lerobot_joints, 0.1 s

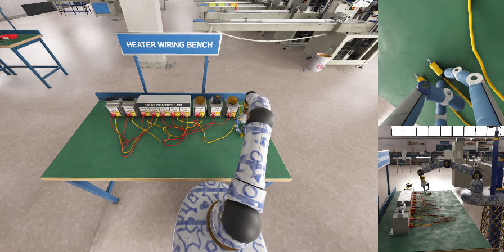R joints 23 64 5 51 -11 81 -15, 571 -224 17, -30 -1 -95, 95 -3 -30, 26, tips 0 29 103, 15 8 146, -15 9 147. Torso joints 540. Base. Head 0 49. Camera 19 151 711, 66 0 -75, 0 -100 0
{"j1.pos": 22.9, "j2.pos": 64.2, "j3.pos": 4.9, "j4.pos": 51.4, "j5.pos": -10.9, "j6.pos": 81.0, "j7.pos": -15.5, "grip.pos": 18, "thumb_x.pos": 0.0, "thumb_y.pos": 28.9, "thumb_z.pos": 102.8, "index_x.pos": 15.1, "index_y.pos": 7.7, "index_z.pos": 146.5, "middle_x.pos": -14.8, "middle_y.pos": 8.5, "middle_z.pos": 146.5, "t1.pos": 539.6, "forward.pos": 0.0, "left.pos": 0.0, "turn_left.pos": 0.0, "pan.pos": 0.0, "tilt.pos": 48.7}

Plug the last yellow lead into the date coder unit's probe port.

{"j1.pos": 22.9, "j2.pos": 64.8, "j3.pos": 4.9, "j4.pos": 51.1, "j5.pos": -10.9, "j6.pos": 80.7, "j7.pos": -15.5, "grip.pos": 19, "thumb_x.pos": 0.0, "thumb_y.pos": 28.8, "thumb_z.pos": 102.8, "index_x.pos": 15.4, "index_y.pos": 8.3, "index_z.pos": 146.3, "middle_x.pos": -14.7, "middle_y.pos": 8.9, "middle_z.pos": 146.7, "t1.pos": 539.5, "forward.pos": -0.1, "left.pos": 0.0, "turn_left.pos": 0.0, "pan.pos": 0.0, "tilt.pos": 48.8}
